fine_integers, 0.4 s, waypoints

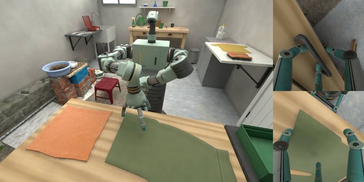R 596 32 903, 0 14 -99, 1 99 14, 142, tips 0 -82 147, 71 41 147, -71 41 147. L 472 5 745, 64 -1 -77, -77 0 -64, 61, tips 0 34 147, 36 -20 147, -35 -19 148. Base. Camera 1028 124 1358, -80 -19 -57, -24 97 1
59595,3170,90349,103,31307,2187,14210,0,-8182,14668,7071,4081,14674,-7071,4081,14674,47230,541,74465,-18131,18232,-6680,6103,0,3417,14670,3577,-2028,14744,-3523,-1947,14758,0,0,0

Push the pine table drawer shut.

59676,3174,90293,105,31312,2184,14210,0,-8180,14669,7068,4079,14675,-7068,4079,14675,45833,686,76910,-18116,18114,-6739,6889,0,3492,14683,3223,-3072,14830,-3434,-3243,14799,-4,5,0
